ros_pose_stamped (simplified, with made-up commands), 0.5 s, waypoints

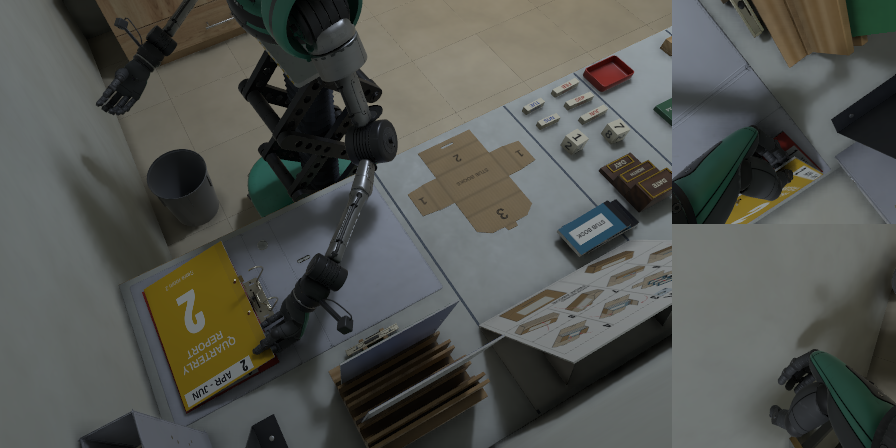R 478 -159 914, 71 65 25, 56 -33 -76, 30, tips 15 24 124, 21 70 125, 4 70 125, -12 70 121, -27 72 109. L 451 614 855, 100 0 -9, 9 -6 99, 0, tips 15 -42 123, 21 -54 124, 4 -54 124, -12 -53 122, -28 -53 109. Base. Camera 406 918 1824, -22 -42 -88, -84 54 -5
right_pose: {position: {x: 0.4775, y: -0.1588, z: 0.9144}, orientation: {x: -0.611, y: 0.048, z: -0.539, w: 0.578}}
right_gripper: {position: 0.0305}
right_thumb: {thumb_x: 0.0152, thumb_y: 0.0242, thumb_z: 0.1239}
right_index: {index_x: 0.0209, index_y: 0.0698, index_z: 0.1252}
right_middle: {middle_x: 0.0040, middle_y: 0.0695, middle_z: 0.1254}
right_ring: {ring_x: -0.0125, ring_y: 0.0702, ring_z: 0.1214}
right_little: {little_x: -0.0271, little_y: 0.0723, little_z: 0.1090}
left_pose: {position: {x: 0.4512, y: 0.6143, z: 0.8551}, orientation: {x: 0.537, y: 0.508, z: 0.490, w: 0.462}}
left_gripper: {position: 0.0000}
left_thumb: {thumb_x: 0.0151, thumb_y: -0.0421, thumb_z: 0.1226}
left_index: {index_x: 0.0207, index_y: -0.0536, index_z: 0.1241}
left_middle: {middle_x: 0.0040, middle_y: -0.0538, middle_z: 0.1239}
left_ring: {ring_x: -0.0122, ring_y: -0.0531, ring_z: 0.1218}
left_little: {little_x: -0.0277, little_y: -0.0529, little_z: 0.1093}
base: {forward: 0.0000, left: 0.0000, turn_left: 0.000}

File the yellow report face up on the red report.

right_pose: {position: {x: 0.4777, y: -0.1588, z: 0.9146}, orientation: {x: -0.611, y: 0.048, z: -0.539, w: 0.578}}
right_thumb: {thumb_x: 0.0150, thumb_y: 0.0235, thumb_z: 0.1238}
right_index: {index_x: 0.0209, index_y: 0.0697, index_z: 0.1251}
right_ring: {ring_x: -0.0124, ring_y: 0.0701, ring_z: 0.1213}
right_little: {little_x: -0.0271, little_y: 0.0724, little_z: 0.1090}
left_pose: {position: {x: 0.4518, y: 0.6142, z: 0.8540}, orientation: {x: 0.543, y: 0.513, z: 0.483, w: 0.457}}
left_thumb: {thumb_x: 0.0200, thumb_y: -0.0828, thumb_z: 0.0958}
left_index: {index_x: 0.0192, index_y: -0.0296, index_z: 0.1101}
left_middle: {middle_x: 0.0045, middle_y: -0.0417, middle_z: 0.1171}
left_ring: {ring_x: -0.0108, ring_y: -0.0441, ring_z: 0.1180}
left_little: {little_x: -0.0277, little_y: -0.0527, little_z: 0.1092}
